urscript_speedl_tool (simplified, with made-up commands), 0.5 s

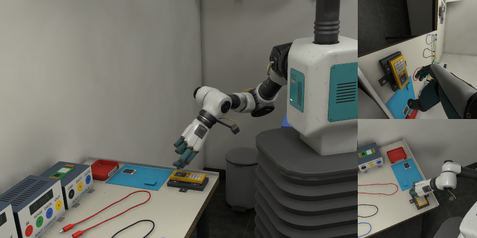R -23 597 1252, -65 72 24, -18 17 -97, 59, tips 15 10 124, 23 84 125, 6 84 125, -10 40 66, -22 39 60. Base. Camera 1545, -2 34 94, 100 5 0

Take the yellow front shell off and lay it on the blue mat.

speedl(in_tool([0.023, 0.016, -0.008, -0.04, 0.27, 0.39]), a=5)
rq_move(96)
set_thumb([0.000, 0.000, 0.000])
set_index([0.000, 0.000, 0.000])
set_middle([0.000, 0.000, 0.000])
set_ring([0.000, 0.000, 0.000])
set_little([0.000, 0.000, 0.000])
set_base([0.000, 0.000, 0.000])
